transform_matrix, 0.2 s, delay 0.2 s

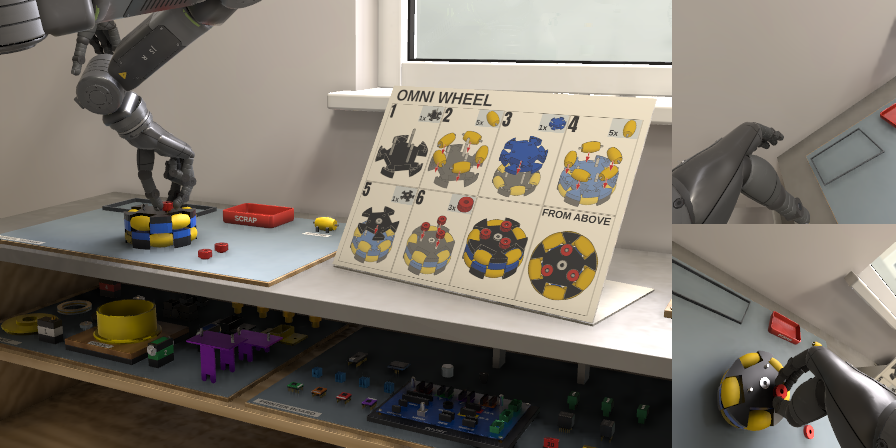R 442 -103 81, 0 -1 -100, 95 -32 0, 13, tips 14 32 124, 23 60 125, 6 60 125, -10 43 56, -22 42 51. L 589 163 285, 0 0 -100, -100 0 0, 96, tips 15 12 123, 21 -106 124, 4 -106 125, -13 -107 122, -28 -104 102. Base. Camera -662 -1024 361, 86 47 -22, 48 -88 -1
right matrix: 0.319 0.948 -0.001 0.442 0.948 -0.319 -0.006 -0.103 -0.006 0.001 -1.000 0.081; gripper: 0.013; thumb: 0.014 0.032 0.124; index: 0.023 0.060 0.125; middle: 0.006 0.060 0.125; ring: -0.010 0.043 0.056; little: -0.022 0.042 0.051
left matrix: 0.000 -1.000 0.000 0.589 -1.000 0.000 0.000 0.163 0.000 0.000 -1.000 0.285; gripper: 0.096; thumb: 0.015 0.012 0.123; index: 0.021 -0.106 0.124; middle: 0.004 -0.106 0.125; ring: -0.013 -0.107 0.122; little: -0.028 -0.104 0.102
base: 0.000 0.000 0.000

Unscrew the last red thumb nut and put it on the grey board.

right matrix: -0.475 0.880 -0.002 0.441 0.880 0.475 -0.005 -0.104 -0.003 -0.004 -1.000 0.080; gripper: 0.000; thumb: 0.014 0.043 0.121; index: 0.022 0.054 0.123; middle: 0.006 0.054 0.123; little: -0.021 0.041 0.052
left matrix: 0.001 -1.000 0.001 0.589 -1.000 -0.001 0.001 0.162 -0.001 -0.001 -1.000 0.285
